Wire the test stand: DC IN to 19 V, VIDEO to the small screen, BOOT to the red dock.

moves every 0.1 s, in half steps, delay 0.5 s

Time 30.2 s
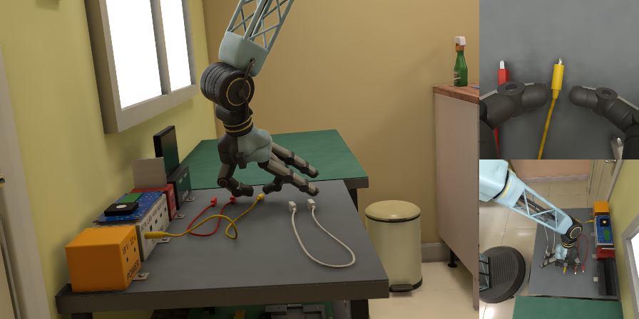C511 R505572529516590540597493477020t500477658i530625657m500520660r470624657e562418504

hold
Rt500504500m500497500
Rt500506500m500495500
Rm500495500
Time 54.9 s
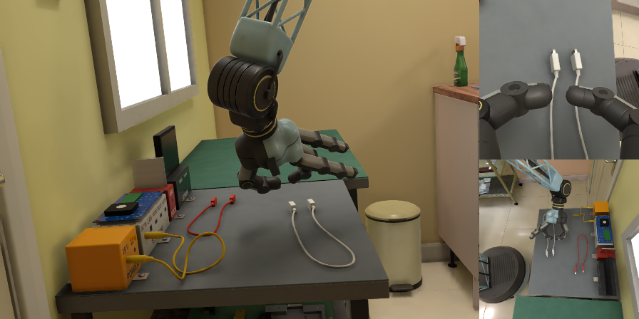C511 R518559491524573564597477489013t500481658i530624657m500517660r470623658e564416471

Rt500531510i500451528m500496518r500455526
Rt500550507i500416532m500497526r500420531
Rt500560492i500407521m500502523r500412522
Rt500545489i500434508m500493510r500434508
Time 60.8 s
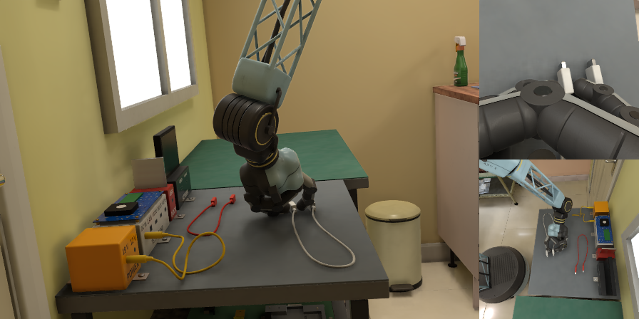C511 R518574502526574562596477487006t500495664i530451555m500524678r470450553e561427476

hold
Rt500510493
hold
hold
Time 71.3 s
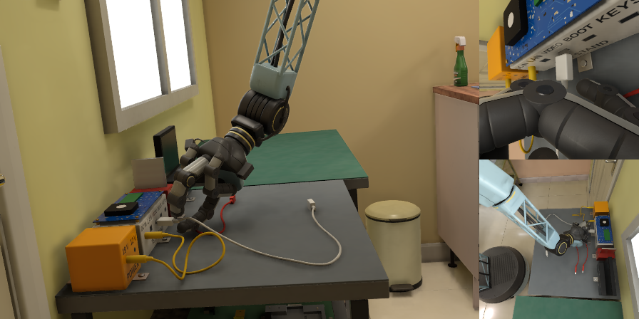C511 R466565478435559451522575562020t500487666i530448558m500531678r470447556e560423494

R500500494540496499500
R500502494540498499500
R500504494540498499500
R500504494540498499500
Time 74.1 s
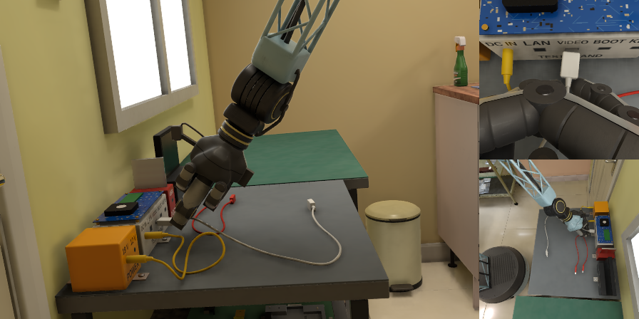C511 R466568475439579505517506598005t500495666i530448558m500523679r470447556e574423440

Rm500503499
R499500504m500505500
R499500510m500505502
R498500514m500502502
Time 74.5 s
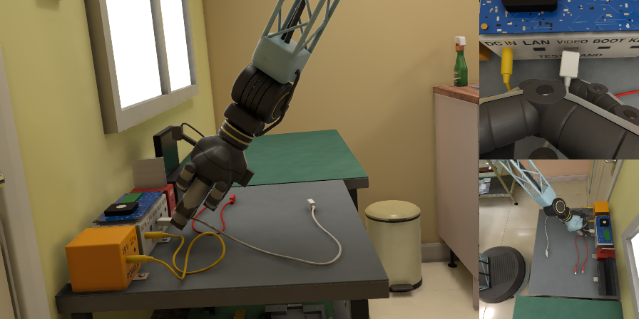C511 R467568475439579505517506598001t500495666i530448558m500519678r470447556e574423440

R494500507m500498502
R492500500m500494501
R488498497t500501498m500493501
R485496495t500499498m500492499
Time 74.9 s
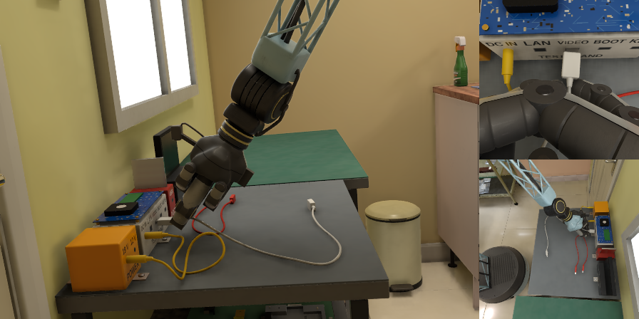C511 R466568475439579505517506598003t500496665i530448558m500523677r470447556e574423440

R483494495t500497499m500491498
R479494492499498502500t500496499m500491497
R476494491t500498498m500492497
R476494491t500501497m500493497
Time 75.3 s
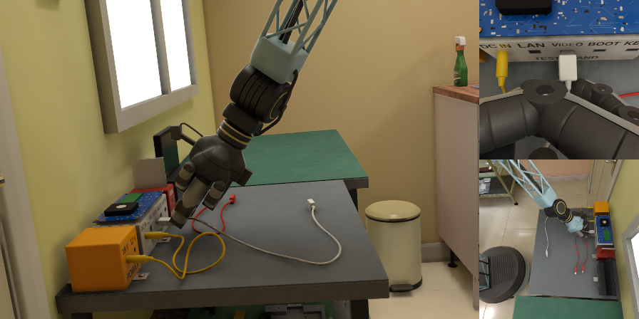C511 R466568476439579505517506598005t500497665i530448558m500525679r470447556e573423441

Rt500503499m500493497
Rt500506500
Rt500508500
Rt500509501m500491497
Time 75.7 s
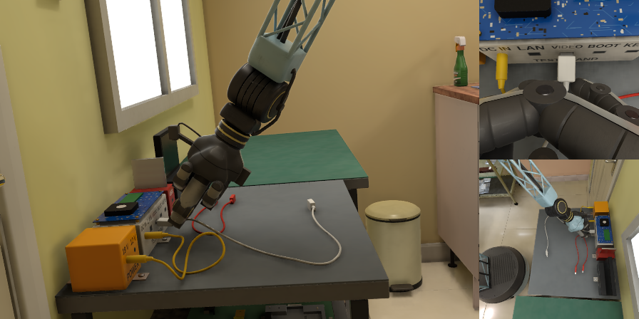C511 R465568476440579506518506598005t500495663i530448558m500523679r470447556e572423443

R485498495t500507502m500491497
Rt500505502m500490497
Rt500499502m500489497
hold
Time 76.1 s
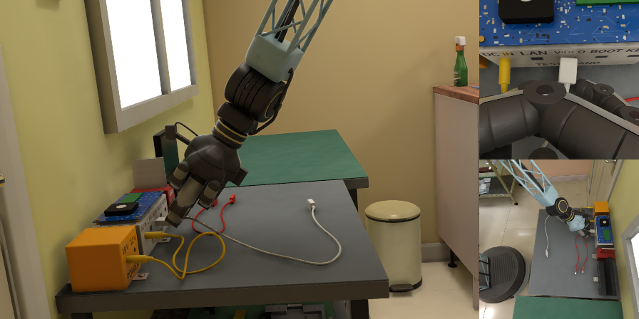C511 R464567476439579506518506598007t500496661i530448558m500526678r470447556e572423443

hold
R484500504
R481500507
R481500507t500494502
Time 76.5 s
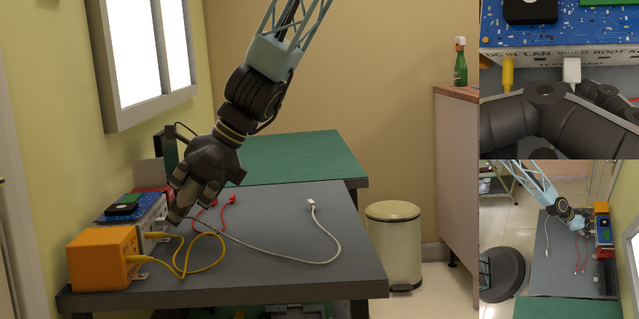C511 R464567475439579506517506598005t500503662i530448558m500531678r470447556e572423443

Rt500491501m500490497
Rt500491501m500491497
Rt500491501
Rt500492501m500493498
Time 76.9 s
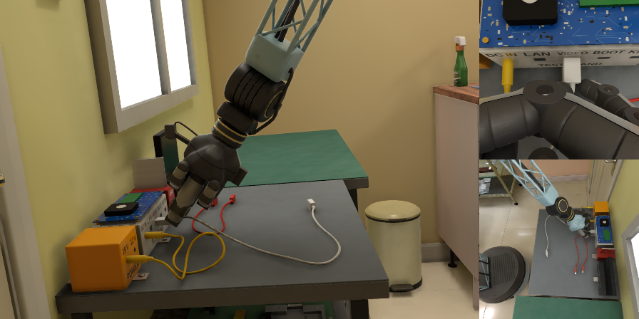C511 R464567475439579506517506598006t500502662i530448558m500531678r470447556e572423443

R495502496t500494502
R509502497
R516502494
R514502496t500507505
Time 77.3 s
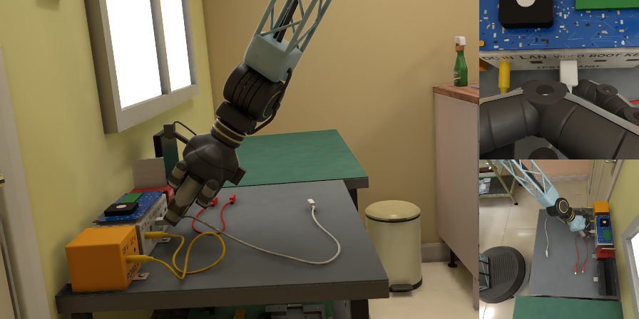C511 R463567476439579506517506598008t500498660i530448558m500529677r470447556e572423444

Rt500506504m500495498
Rt500505503m500495498
Rt500501502m500495498
Rt500494501m500506500
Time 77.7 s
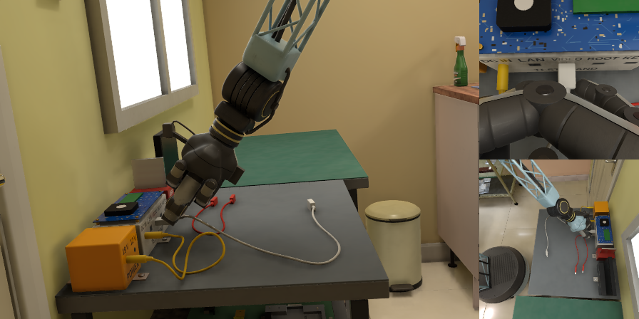C511 R463567477439579505517506598011t500493660i530448558m500528676r470447556e572423444

Rt500491501m500508500
Rt500491500m500509500
Rt500491500m500508500
Rt500496499m500502502
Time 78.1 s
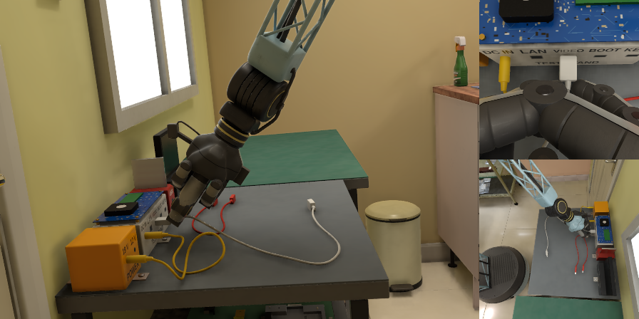C511 R464567476439579505516506598004t500497665i530448558m500524675r470447556e573423442

Rt500499499m500498502
hold
Rt500501500m500497501
Rm500499501
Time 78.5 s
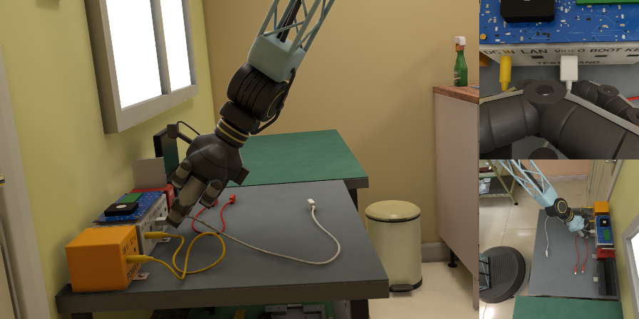C511 R464567476439579505516506598017t500490666i530448558m500530675r470447556e573423442

hold
Rt500500501
hold
hold
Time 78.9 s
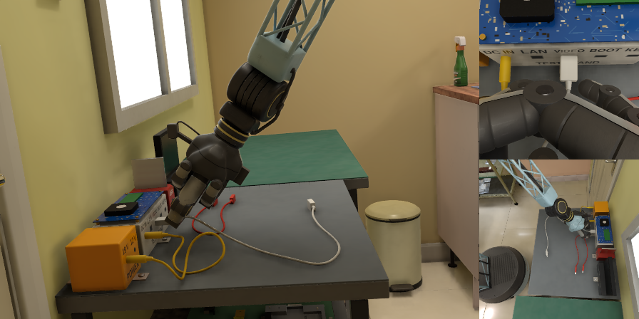C511 R464567476439579505516506598022t500487665i530448558m500532677r470447556e573423442

R514478508500504500500
R529460515499510498500
R544460515498520493500
R550476513497530489500e517450499
R551488511497536489500e516460494
R550490508499536489500e512464501
R551492511499538489500
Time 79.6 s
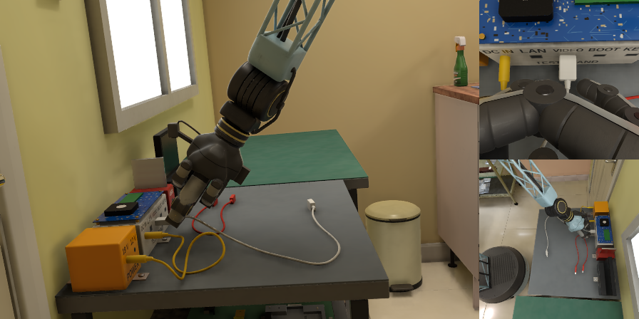C511 R465566477439579506517506598020t500487666i530448558m500531678r470447556e573421441

R549494512501538490500
R549496510501538490500e501470523
R552498509501536488500
R549496512503536490500
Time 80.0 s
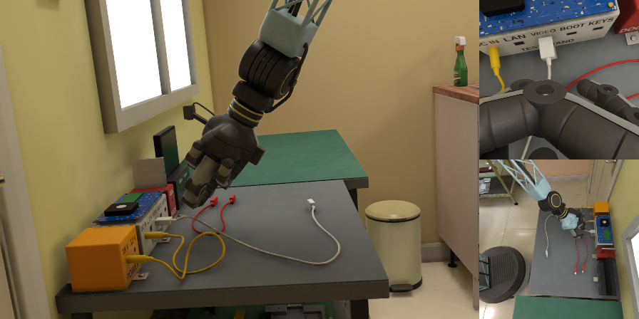C511 R476560479445582515536507593020t500487666i530448558m500531678r470447556e577411440

R549498512505538491500
R548500508505538491500e493490525
R547500510507538490500e488490534
R548500514507538490500e486496531
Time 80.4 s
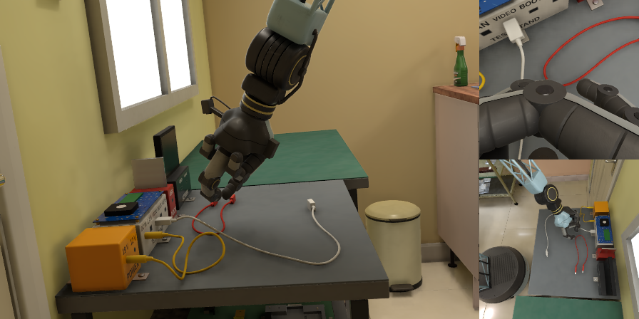C511 R487558482457586528560504580020t500487666i530448558m500531678r470447556e579405442

R549502510509536492500e488500528
R548504508509536492500
R547504512511536493500e487514517
R547506512511536491500e484518520
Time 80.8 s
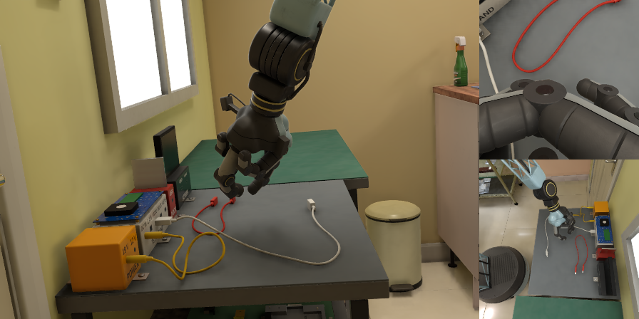C511 R497558484471587539579499561020t500487666i530448558m500531678r470447556e579401446

R547508510513536491500e480522525
R547508512513536491500e479526527
R547508512515534492500e479528529
R545510511515530492500e477532527
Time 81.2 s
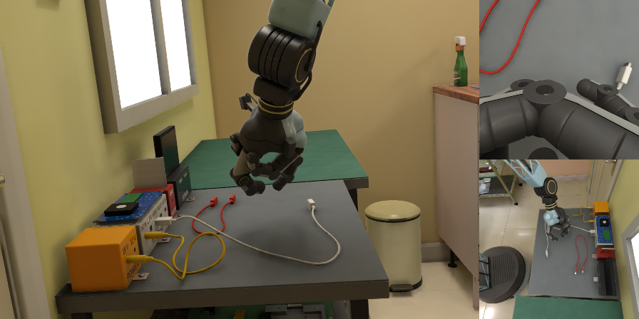C511 R508558487488586550592491538020t500487666i530448558m500531678r470447556e576401451

R539512509512528493500e482530518
R533516508511520493500e482534520
R525516505508512494500e484526525
R515510505e488516519
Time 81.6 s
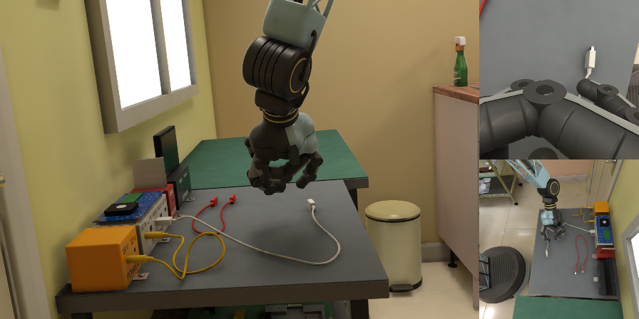C511 R518559489507582558598484511020t500487666i530448558m500531678r470447556e573404455

R505504504501502498500e495506509
hold
hold
R499512518
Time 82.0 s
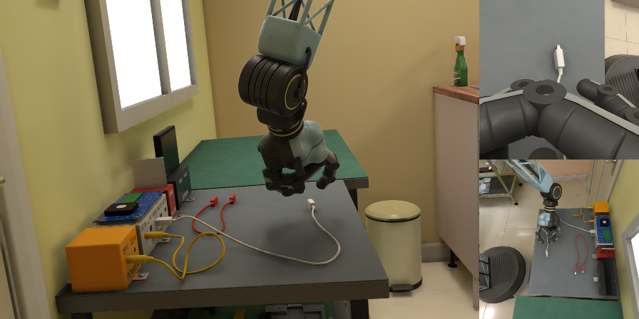C511 R527562491522575562597479491020t500487666i530448558m500531678r470447556e569411460

R496526536500502500500
R495538546
R493540544
R499536531
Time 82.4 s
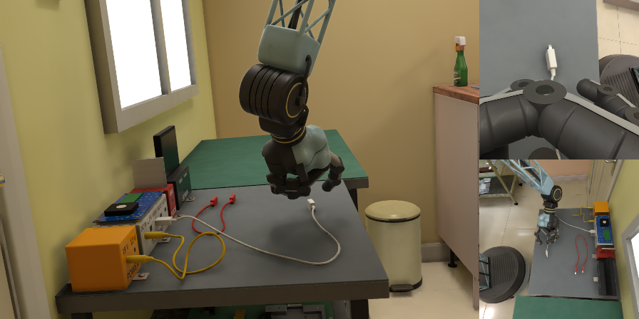C511 R529563492525574563597477488020t500487666i530448558m500531678r470447556e568413462

R499528516
R498518506
R499506502500500500500
hold
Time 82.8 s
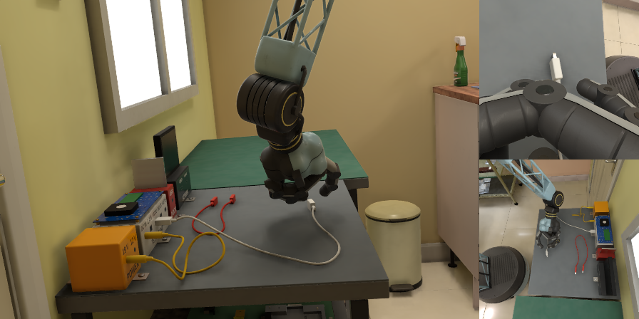C511 R528568498526574562596477487020t500487666i530448558m500531678r470447556e566417466

hold
Rt500513497m500493501
Rt500514496m500487496
Rm500487496
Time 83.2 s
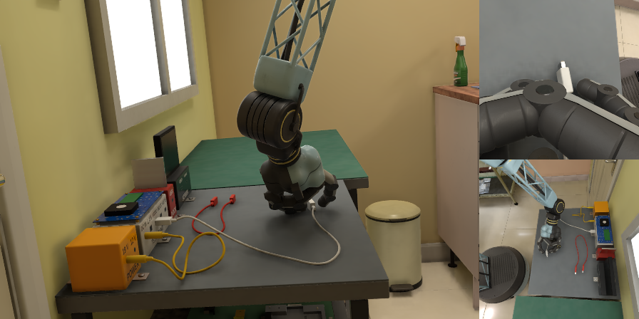C511 R528574502526574562596477487020t500487666i530448558m500531678r470447556e564422468

Rt500507498m500487496
Rt500511493m500487496
Rt500513492
Rt500514492
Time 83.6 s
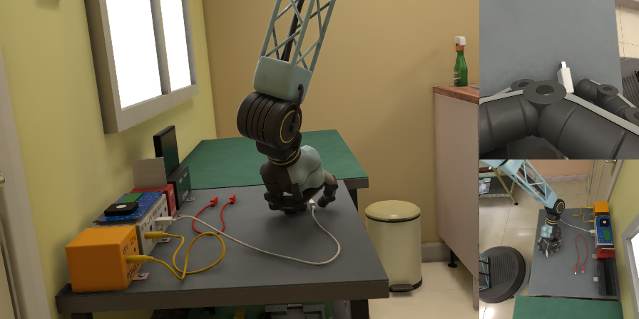C511 R528574503526574562596477487018t500489666i530448558m500530678r470447556e564422468

Rt500514491
Rt500513492
hold
hold
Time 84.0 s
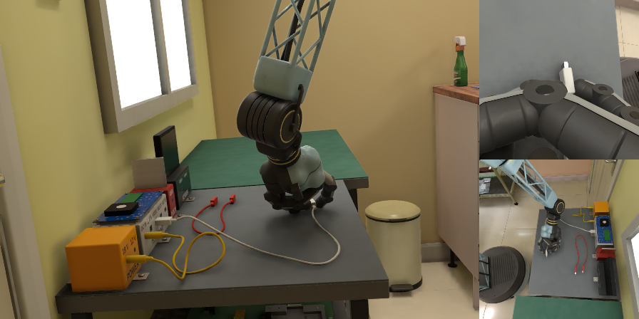C511 R528574503526574562596477487004t500497664i530448558m500525677r470447556e564422468

R498486499
R498474501
R495462503
R492460506
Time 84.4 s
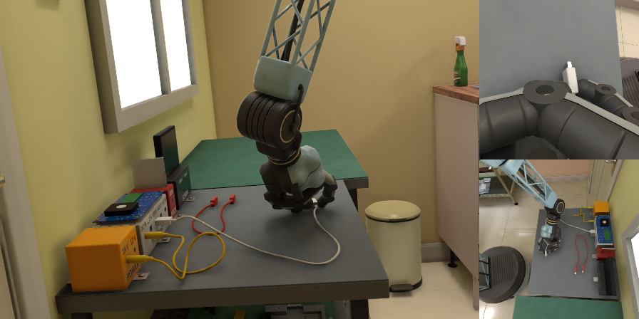C511 R528574503526574562596477487004t500501663i530448558m500528678r470447556e564422468

R490462505
R493468504e506478502
R495482503e505486497
hold
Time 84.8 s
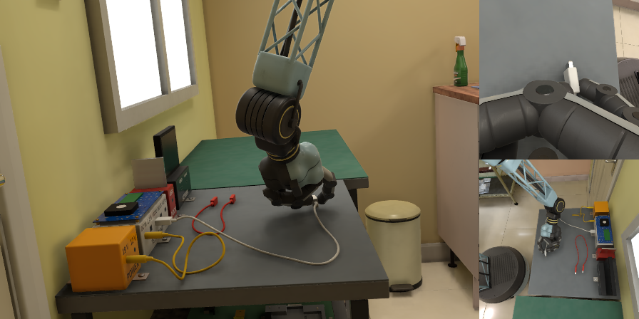C511 R528572503526574562596477487003t500503662i530448558m500530678r470447556e564420468

hold
hold
hold
hold
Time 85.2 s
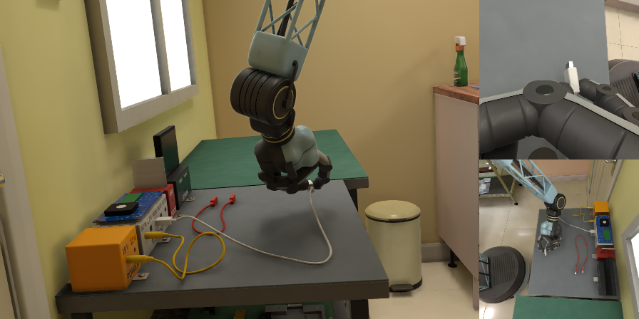C511 R526564504526574562596477487003t500503662i530448558m500530678r470447556e565414470

hold
R496492505493496504500
R491484510487490509500
R485482516480484513500
R480488519475482515500
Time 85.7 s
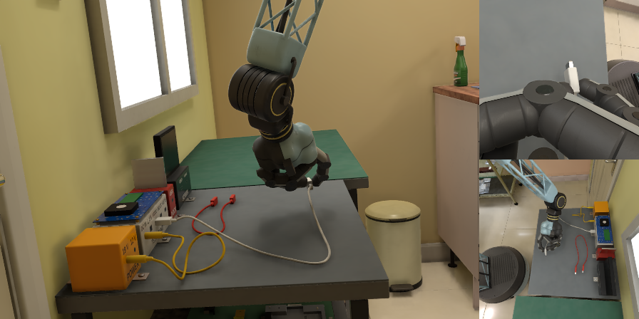C511 R526563504526574562596477487003t500503662i530448558m500530678r470447556e566413469

R475492522470482518500
R474492526469482520500
R474492526469482520500
R474494526468482522500
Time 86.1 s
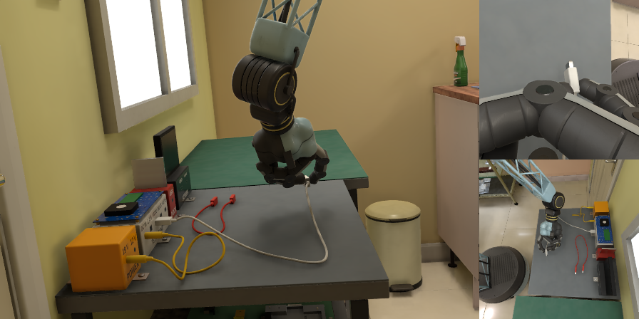C511 R525562505522577560597479491003t500503662i530448558m500530678r470447556e567409471

R473496527470482522500
R472496529470484522500
R471496527468486522500
R471498529468486524500
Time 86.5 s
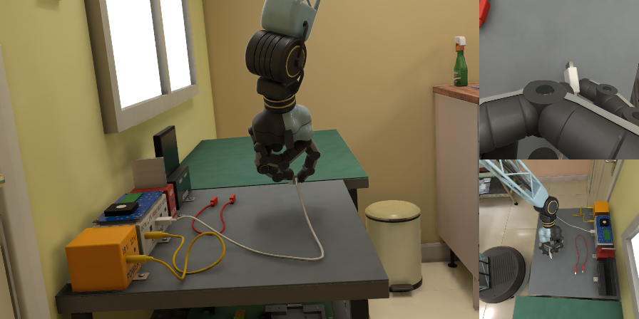C511 R519560510502590543599494509003t500503662i530448558m500530678r470447556e570397482

R470498531470486524500
R469500528472486525500
R469500528471486527500
R468502530471486527500e507522596
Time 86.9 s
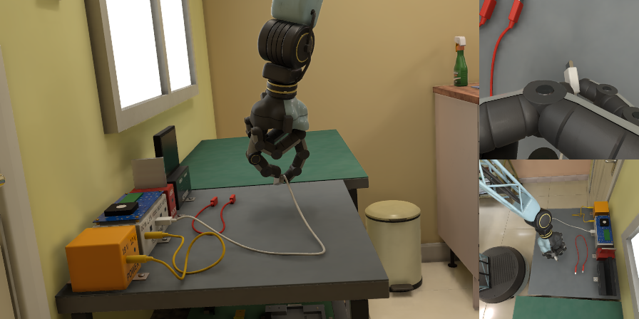C511 R513559514485596525597510520003t500503662i530448558m500530678r470447556e573389495

R468502530471486527500
R468504532471488529500
R466506530472488529500
R465506527474486530500
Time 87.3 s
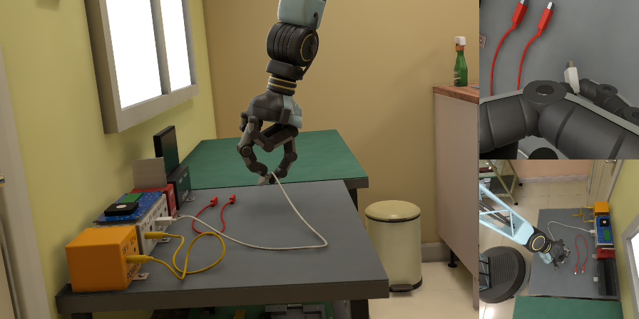C511 R505559520465594500591534526003t500503662i530448558m500530678r470447556e575388511

R464506529474486532500
R466508530476488532500
R464508529478488533500
R461510526478486533500
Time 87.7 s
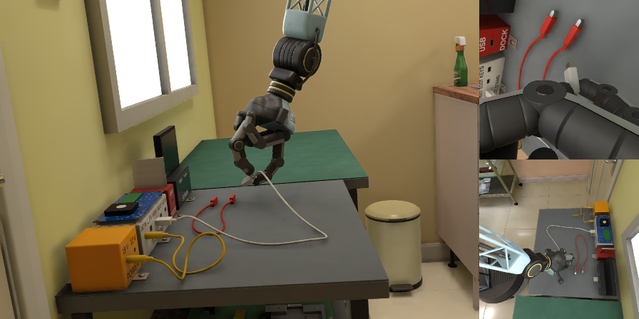C511 R498559526449583478579556525003t500503662i530448558m500530678r470447556e576394531

R460510528480486534500
R460512528483486535500
R457512527488488534500
R455514526490488533500
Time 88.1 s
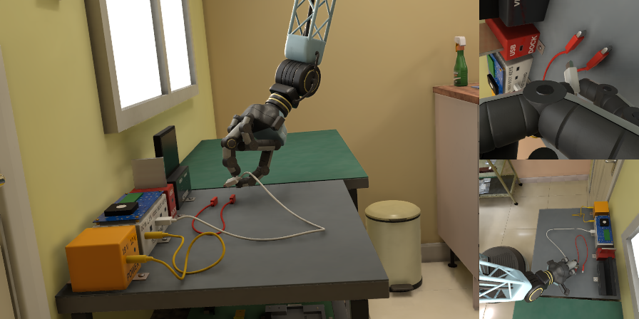C511 R491559530437567462565573522003t500504662i530448558m500530678r470447556e578406549

R456512522495492524500
R462512516500496515500
R475506505502500509500
R491504502
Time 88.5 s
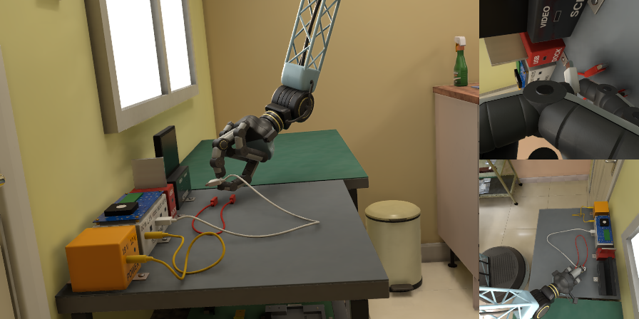C511 R483560535428545447544588516003t500504662i530448558m500530678r470447556e579424562

hold
hold
hold
hold
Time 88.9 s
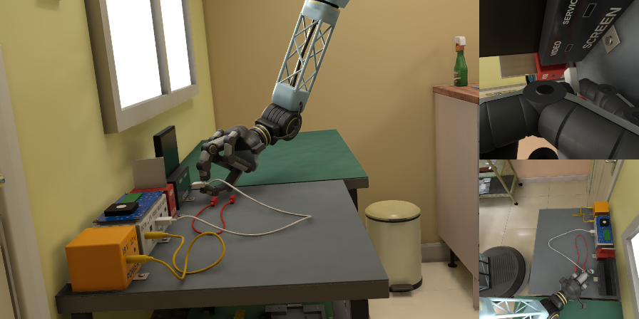C511 R473562540426531440527595515003t500504662i530448558m500530678r470447556e579441566

hold
hold
R494502500
R489504503499500502500
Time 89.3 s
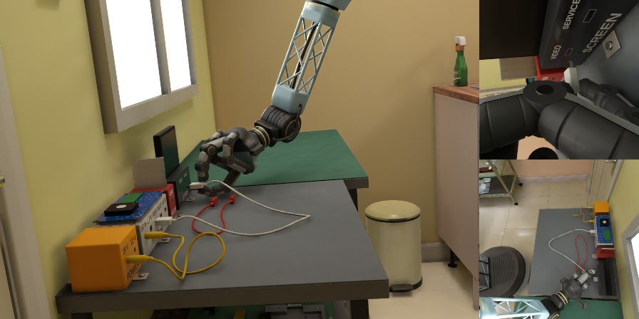C511 R472563540425530441525595516003t500504662i530448558m500530678r470447556e579442566

R487506502
R489504503
R491500502502500501500
R494498500
R494498498
hold
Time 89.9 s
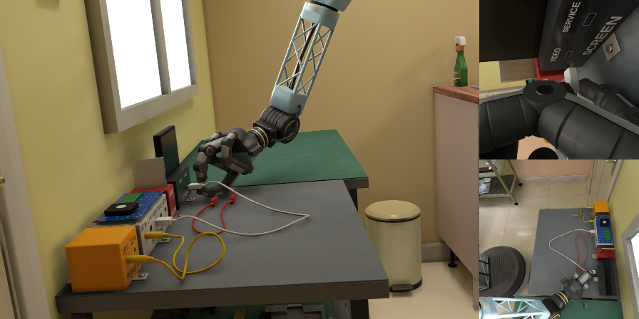C511 R471563540425529441525596515003t500504662i530448558m500530678r470447556e579444566

R499500498
R499500498
R497500497500498500500
R496500501500494500500
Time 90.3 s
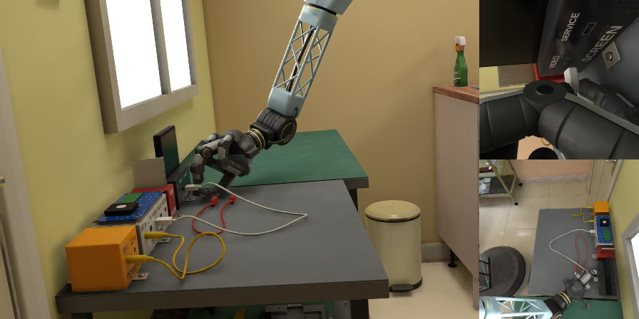C511 R469564541425529441525596516003t500504662i530448558m500530678r470447556e578445565

R493500504500490500500
R489500507500486500500
R488500507500486500500
R485500502499488502500
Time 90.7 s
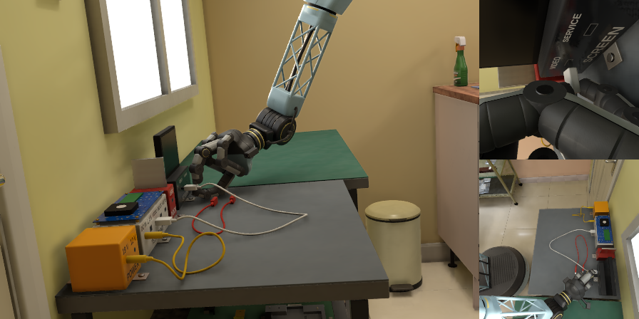C511 R469563541425529441525596516003t500504661i530448558m500531678r470447556e578445565

R484498499
R484500497
R490498497500500500500
hold
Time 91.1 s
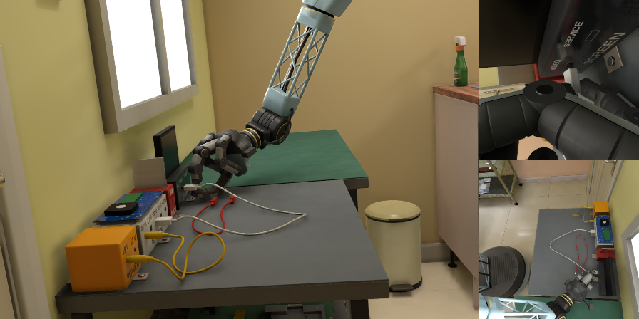C511 R468563541428530437524595517003t500504661i530448558m500531678r470447556e577448564

hold
R498500499
R500500500
hold
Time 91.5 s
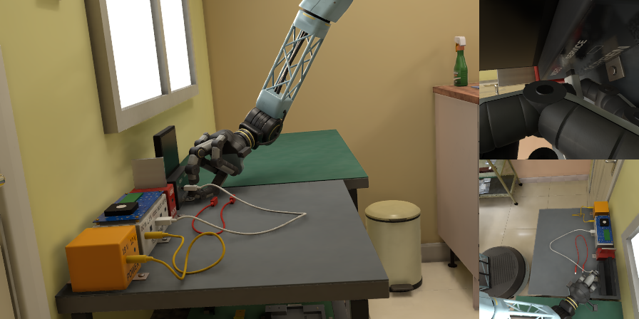C511 R466564542432529432523596519003t500506660i530448558m500532679r470447556e577451562

hold
Rt500481511i500500499m500497499r500500499
Rt500484509i500500499m500496498r500500499
Rt500486507i500500499m500495498r500500499
R501502498t500489502i500501499m500498499r500501499
Rt500490501m500501500
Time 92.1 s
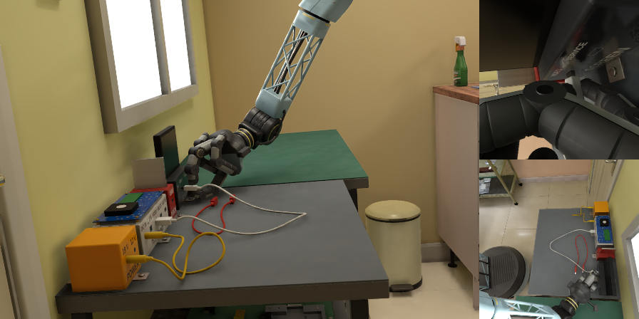C511 R466564542432530432523595519003t500506660i530448558m500532679r470447556e577451562

Rt500494500m500502501
Rt500498499
Rm500502501
hold
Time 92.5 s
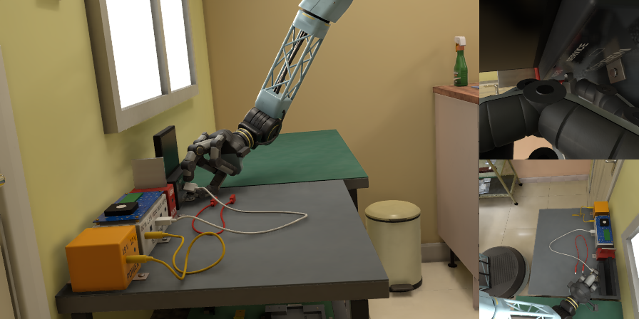C511 R466564542432529432523596519013t500492668i530447559m500528677r470446557e577451562

hold
hold
R499498496511500499500
R499498489522502496500e487446475
